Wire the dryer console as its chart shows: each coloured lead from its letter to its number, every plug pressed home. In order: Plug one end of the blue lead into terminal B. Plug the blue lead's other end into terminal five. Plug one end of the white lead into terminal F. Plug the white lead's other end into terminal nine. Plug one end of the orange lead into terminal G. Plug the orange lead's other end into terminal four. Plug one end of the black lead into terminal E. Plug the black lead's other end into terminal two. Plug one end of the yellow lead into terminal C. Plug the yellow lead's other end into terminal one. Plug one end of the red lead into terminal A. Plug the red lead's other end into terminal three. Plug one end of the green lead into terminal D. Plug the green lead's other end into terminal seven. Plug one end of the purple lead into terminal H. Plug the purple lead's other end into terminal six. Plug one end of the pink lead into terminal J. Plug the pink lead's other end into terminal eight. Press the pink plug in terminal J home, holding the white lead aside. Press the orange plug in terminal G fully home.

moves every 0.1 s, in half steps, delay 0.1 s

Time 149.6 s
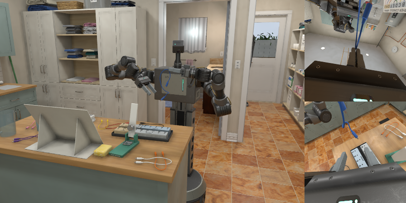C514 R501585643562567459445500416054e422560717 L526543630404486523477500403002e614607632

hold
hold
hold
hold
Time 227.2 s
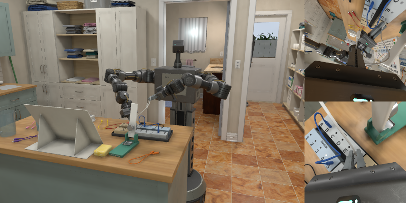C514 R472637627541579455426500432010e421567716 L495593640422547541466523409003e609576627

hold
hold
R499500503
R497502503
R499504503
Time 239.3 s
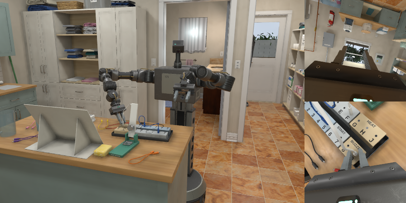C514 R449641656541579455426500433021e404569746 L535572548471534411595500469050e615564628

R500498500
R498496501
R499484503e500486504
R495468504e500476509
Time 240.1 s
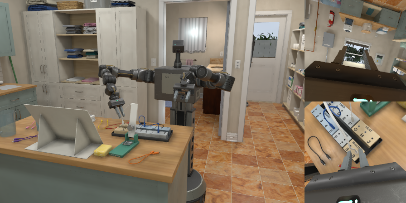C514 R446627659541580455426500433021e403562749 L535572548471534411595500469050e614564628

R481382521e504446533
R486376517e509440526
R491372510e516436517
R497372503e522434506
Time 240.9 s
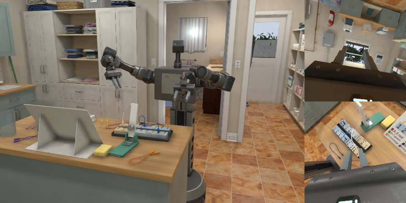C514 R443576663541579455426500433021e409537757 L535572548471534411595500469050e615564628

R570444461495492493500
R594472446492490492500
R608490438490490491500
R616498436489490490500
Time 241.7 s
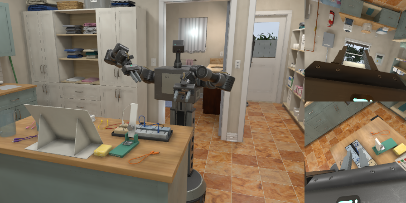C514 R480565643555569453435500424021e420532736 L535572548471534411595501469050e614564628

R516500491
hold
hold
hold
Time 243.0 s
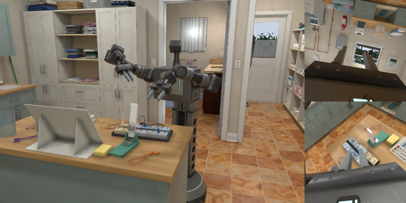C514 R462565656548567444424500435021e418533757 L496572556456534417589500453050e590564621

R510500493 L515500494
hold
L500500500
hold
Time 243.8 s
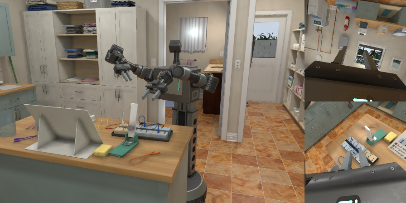C514 R461565658547568443423500437021e418533759 L493572557455534418588500452050e587564620

hold
L499506503
L499518503502500499500
L500548500507500497500
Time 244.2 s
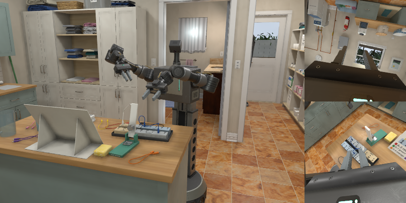C514 R461565657547568443423500437021e418533759 L494573557455534418588500452050e587564620

L500580500510500493500
L500612500514500492500
L499632503518500490500
L500640504519500489500
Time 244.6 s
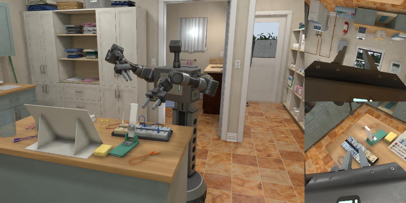C514 R461565657547568443423500437021e418533759 L494588557456542420588500452050e587570619

L500640504518500490500
L500634504516500491500
L500624504514500492500
L499604503
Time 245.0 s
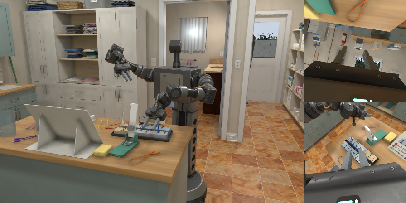C514 R461565657547568443423500437021e418533759 L493617557460555427588500452050e585582619

L501576502504500498500
L503548501
L501522502
L500506500
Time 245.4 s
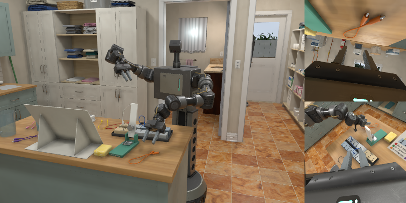C514 R461565657547568443423500437021e418533759 L493635558461559429588500452050e584590620

hold
hold
hold
L496506495500500500496
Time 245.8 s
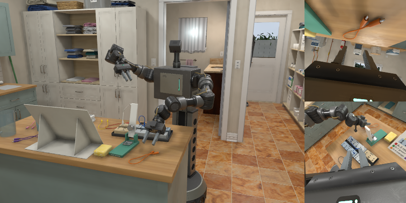C514 R461565657547568443423500437021e418533759 L493636558461559429588500452050e584590620

L492514486
L481532471500502500496
L473546457500502500496
L473552453
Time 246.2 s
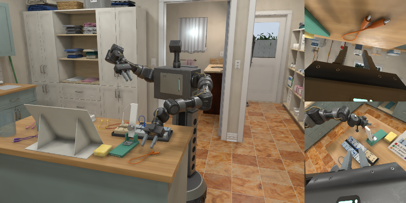C514 R461565657547568443423500437021e418533759 L491640553461559429587500451046e581592621

L476548460500500500500
L485540476500500500496
L493532490
L499522498500500500496
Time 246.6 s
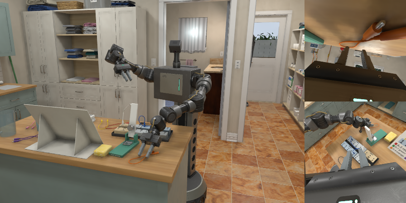C514 R461565657547568443423500437021e418533759 L486650546461559430587500451037e570596625

L500512500
L500504500498500501496
hold
L500502500500500500496
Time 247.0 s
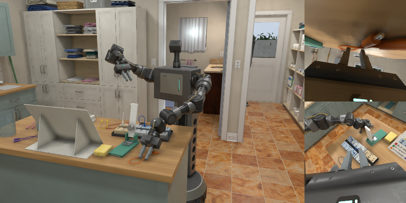C514 R461565657547568443423500437021e418533759 L486652546461559429587500451029e568598626

hold
L500500500500500500496
hold
L500500500500500500496
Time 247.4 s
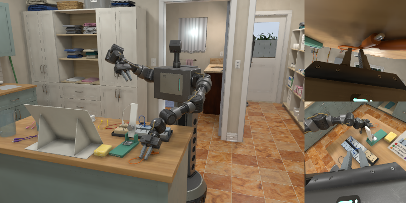C514 R461565657547568443423500437021e418533759 L486652546461559429587500451021e568598626

hold
L499500498500500500496
hold
L500500500500500500496
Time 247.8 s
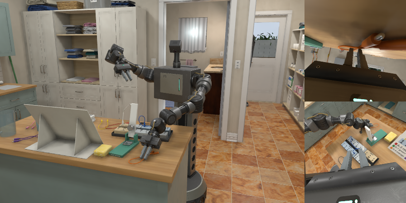C514 R461565657547568443423500437021e418533759 L486652546461559429587500451013e568598626

hold
L500500500500500500497
hold
L500500500500500500497
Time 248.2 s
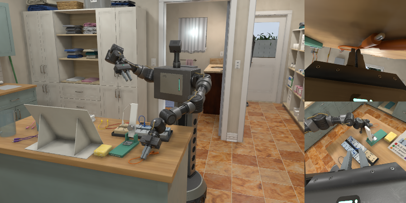C514 R461565657547568443423500437021e418533759 L486652546461559429587500451003e568598626

hold
hold
hold
hold
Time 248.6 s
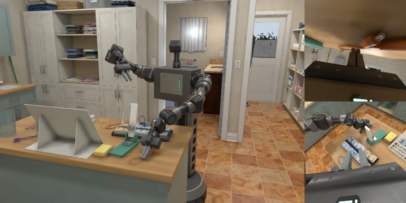C514 R461565657547568443423500437021e418533759 L486652546461559429587500451002e568598626

L500500500500500500505
L500494500
L500484500500500500505
L503458503498500501500
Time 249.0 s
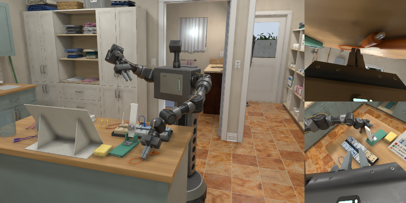C514 R461565657547568443423500437021e418533759 L486651546461559429587500451003e568598626

L508434508496500502500
L519410518492500506500
L532398529484500509500
L546392541477500512500
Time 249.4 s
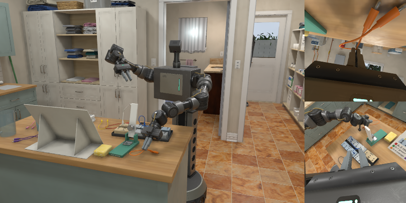C514 R461565657547568443423500437021e418533759 L489637549459554426587500451003e575592623

L551396547474500516500
L554396553472500516500
L554398553472500516500
L554398553472500516500e582470499
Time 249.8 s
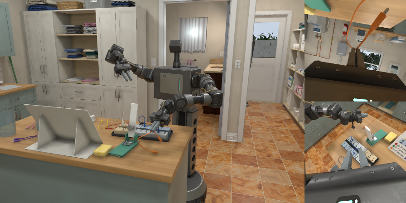C514 R461565657547568443423500437021e418533759 L500615559455535418587500452003e597587619

L554400553472500516500e577464501
L547412547475500513500
L538430538481500511500
L523454523488500507500
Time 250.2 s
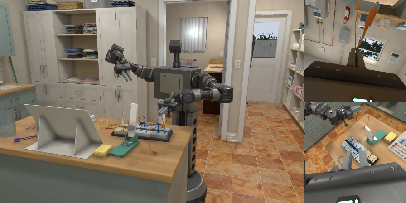C514 R461565657547568443423500437021e418533759 L510595570452515413587500451003e612580619

L511476510493500505500
L503492503496500502500
hold
hold
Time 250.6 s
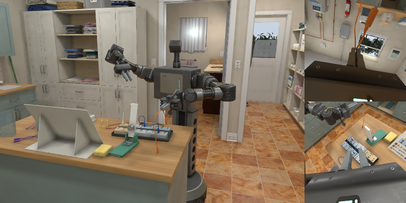C514 R461565657547568443423500437021e418533759 L512591572452509413587500451003e616578620

L501498502
hold
hold
hold
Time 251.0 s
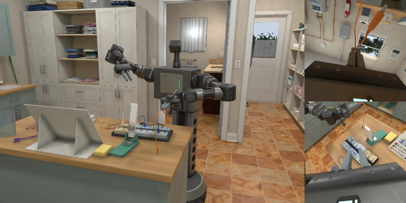C514 R461565657547568443423500437021e418533759 L513590572452509413587500451003e617578620

hold
hold
R498508501500500500532 L500496500
R498516501497500499500 L500494500
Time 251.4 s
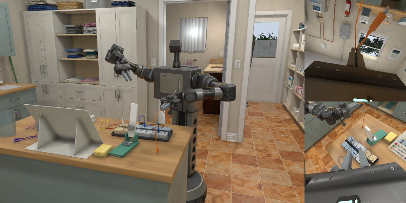C514 R461565657547568443423500437021e418533759 L513590572452509413587500451003e617578620

R498514501 L500488500
L500484500
L500476500
L501472502
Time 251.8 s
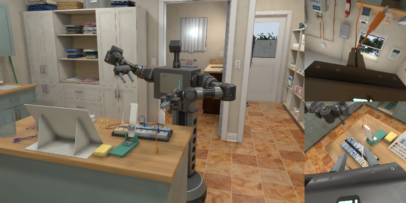C514 R461567657547567442423500437053e417535760 L512588572452509413587500451003e617578620

L501464502
L500458500
L500450500500502500500
L498440501
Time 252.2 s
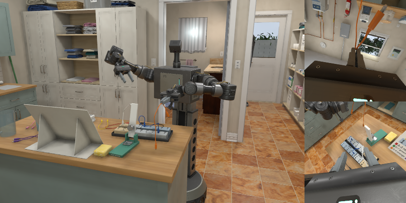C514 R461567657547567442423500437053e417535760 L513580572451509413587500451003e616577619

L499428503498506501500
L499418503498508501500
L498408501498512501500e504452505
L495402504498516501500e507448506
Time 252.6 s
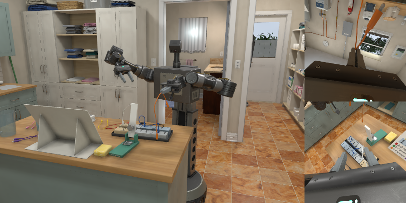C514 R461567657547567442423500437053e417535760 L512565572447508415585500447003e615572619

L493398509499520503500e507456506
L490400517499524503500e507464506
L482402530497530503500e509468507
L476408541495534504500e509472507
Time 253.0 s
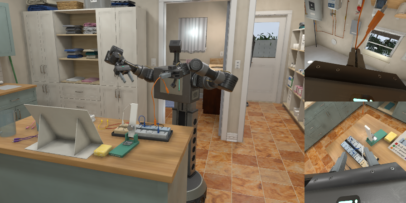C514 R461567657547567442423500437053e417535760 L510544575435506424576500435003e616562621

L471420554495540504500e507480506
L464432568495544504500e502484504
L458444579496546506500
L453458592497548508500
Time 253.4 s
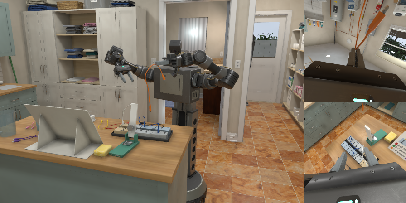C514 R461567657547567442423500437053e417535760 L504528587416502446554500416003e617557622

L447476604497552508500
L444488612497554508500
L445494614497556508500
L449498607500556509500
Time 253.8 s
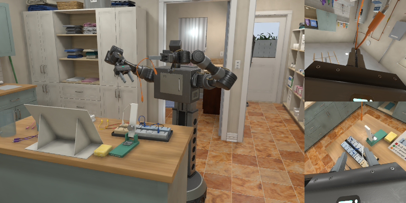C514 R461567657547567442423500437053e417535760 L493523609402497480520500402003e614559621

L457500595500554509500
L463500586501552508500
L472498571501548508500
R500500500 L478500560501544506500
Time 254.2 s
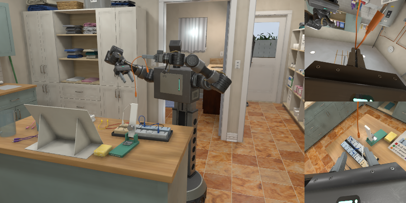C514 R461567657547567442423500437053e417535760 L484522628402491518482500402003e605564619

L485500546502538505500
L490500533502532504500
L495498519502524504500
L498498512502518504500
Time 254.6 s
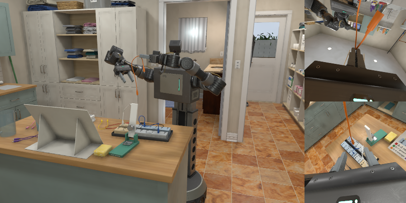C514 R461567657547567442423500437053e417535760 L481522637411487543457500410003e597567619

L501500506501514502500
L502500504501510502500
hold
hold
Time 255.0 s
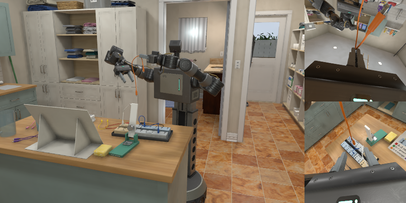C514 R461567657547567442423500437053e417535760 L481522638415486551449500414003e594568619

hold
hold
hold
hold
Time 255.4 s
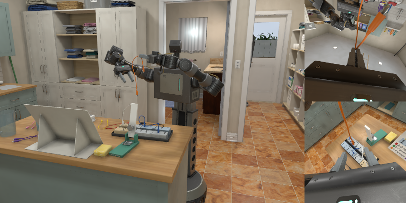C514 R461567657547567442423500437053e417535760 L481522638415486551449500414003e594568619

hold
hold
hold
hold
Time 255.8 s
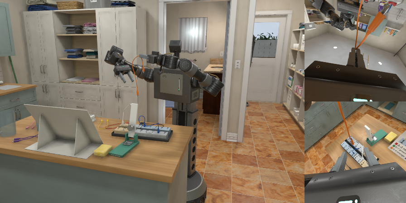C514 R461567657547567442423500437053e417535760 L481522638415486551449500414003e594568619

hold
hold
hold
hold
